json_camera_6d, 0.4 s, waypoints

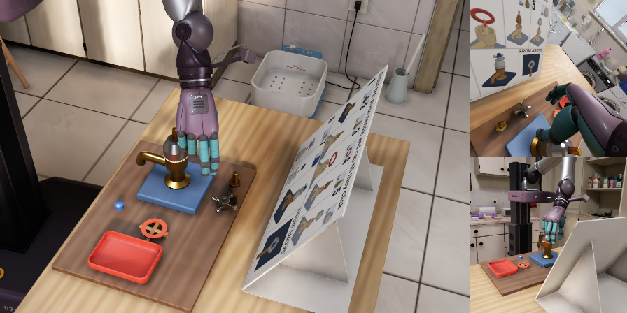R -54 0 1192, -2 74 68, 11 67 -73, 61, tips 15 9 124, 23 85 125, 7 85 125, -10 40 66, -22 39 59. Camera 946, 2 -73 -68
{"arm": {"position": [-0.054, 0.000, 1.192], "rotation": [0.993, -0.064, 0.097, 0.115, 0.672, -0.731], "gripper": 0.061, "thumb": [0.015, 0.009, 0.124], "index": [0.023, 0.085, 0.125], "middle": [0.007, 0.085, 0.125], "ring": [-0.010, 0.040, 0.066], "little": [-0.022, 0.039, 0.059]}}

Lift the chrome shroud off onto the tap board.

{"arm": {"position": [-0.116, -0.070, 1.176], "rotation": [1.000, 0.017, 0.014, -0.002, 0.680, -0.733], "gripper": 0.061, "thumb": [0.015, 0.008, 0.124], "index": [0.023, 0.085, 0.125], "middle": [0.007, 0.085, 0.125], "ring": [-0.010, 0.040, 0.066], "little": [-0.021, 0.039, 0.059]}}
